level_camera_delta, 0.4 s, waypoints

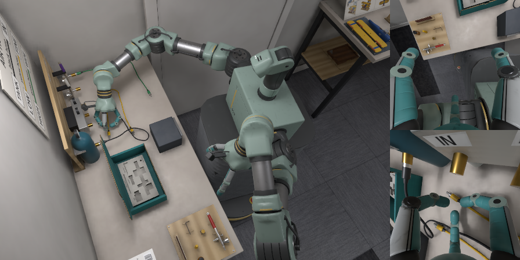R -329 1133 599, -1 80 -60, -8 60 80, 23, tips 0 -20 132, 17 10 133, -17 10 133. L 152 834 307, -16 99 -5, -66 -7 75, 142, tips 0 82 147, 71 -41 147, -71 -41 147. Base. Camera 1166, 5 88 47, 100 -6 0

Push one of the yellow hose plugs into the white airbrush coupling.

R500527490500500500499t500500500i500501500m500500500 L500500500 B500500500
